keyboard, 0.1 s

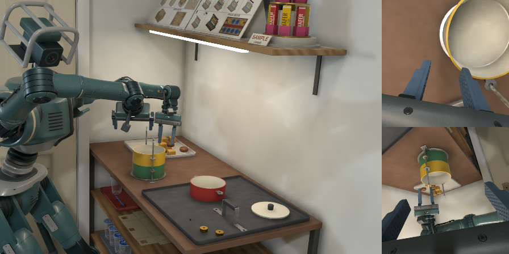R -178 435 1622, -6 70 71, -100 0 -8, 110. L -74 588 1967, -6 99 -15, -99 -4 15, 43. Base. Camera 725, 1 26 97, 100 -5 0

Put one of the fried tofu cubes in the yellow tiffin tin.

L> d2 f5 w24 i1 q4
